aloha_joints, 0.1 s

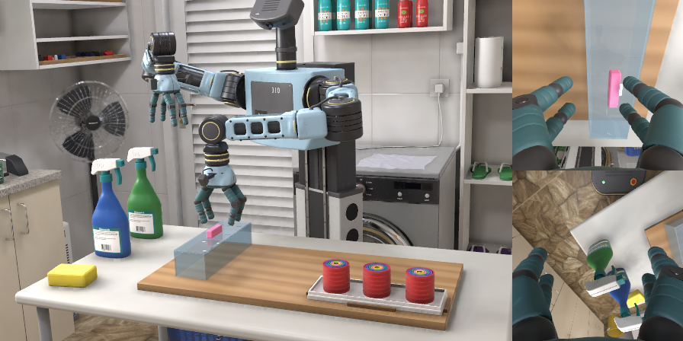R joints 112 52 -83 118 114 -105 -20, 373 -171 1168, 0 0 -100, 0 100 0, 112, tips 19 -66 131, 19 66 131, -19 66 131, -19 -66 131. L joints 84 53 -89 105 -95 88 -9, 467 217 966, 0 1 -100, 49 -87 -1, 57, tips 19 37 131, 19 -36 131, -19 -37 131, -19 36 131. Torso joints 735. Base. Camera 1339 1514 1414, -59 -78 -21, -79 61 -4
[1.462, 0.925, -1.550, 1.836, -1.656, 1.533, -0.152, 0.51, 0.019, 0.037, 0.131, 0.019, -0.036, 0.131, -0.019, -0.037, 0.131, -0.019, 0.036, 0.131, 1.960, 0.908, -1.443, 2.054, 1.995, -1.834, -0.353, 1.00, 0.019, -0.066, 0.131, 0.019, 0.066, 0.131, -0.019, 0.066, 0.131, -0.019, -0.066, 0.131, 0.735, 0.000, 0.000, 0.000]

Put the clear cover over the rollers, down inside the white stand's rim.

[1.447, 0.848, -1.553, 1.805, -1.672, 1.518, -0.107, 0.51, 0.019, 0.037, 0.131, 0.019, -0.036, 0.131, -0.019, -0.036, 0.131, -0.019, 0.036, 0.131, 1.960, 0.909, -1.443, 2.055, 1.997, -1.833, -0.353, 1.00, 0.019, -0.066, 0.131, 0.019, 0.066, 0.131, -0.019, 0.066, 0.131, -0.019, -0.066, 0.131, 0.735, 0.000, 0.000, 0.000]
